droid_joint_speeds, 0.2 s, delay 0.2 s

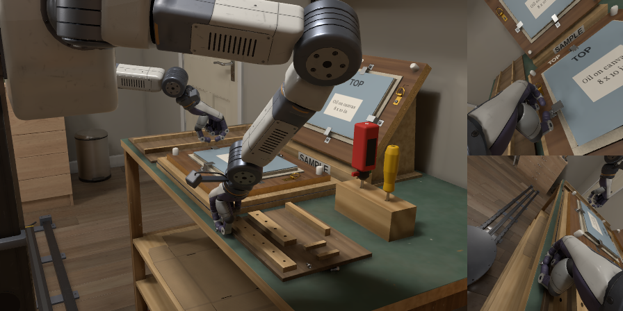R joints 84 30 -143 112 -1 -12 68, 341 -71 -4, 0 0 -100, 10 99 0, 0, tips 18 37 107, 19 52 108, 7 44 73, -10 40 66, -22 39 60. L joints 12 60 -30 107 36 -52 39, 511 350 73, 1 -3 -100, -100 0 -1, 5, tips 18 -33 107, 18 -61 108, 6 -44 74, -10 -41 66, -22 -39 59. Torso joints 820. Base. Camera -82 -974 493, 43 85 -30, 89 -45 0

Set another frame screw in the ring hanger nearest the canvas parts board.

[0.02, 0.00, -0.01, 0.03, 0.01, -0.01, 0.00, 1.00, 0.000, 0.008, -0.009, 0.003, -0.012, -0.009, 0.000, -0.001, -0.018, 0.000, 0.000, -0.011, 0.004, 0.000, -0.016, 0.02, 0.01, 0.01, 0.06, 0.01, -0.07, 0.02, 0.95, 0.000, 0.000, 0.000, 0.000, 0.000, 0.000, 0.000, 0.000, 0.000, 0.000, 0.000, 0.000, 0.000, 0.000, 0.000, 0.001, 0.000, 0.000, 0.00]
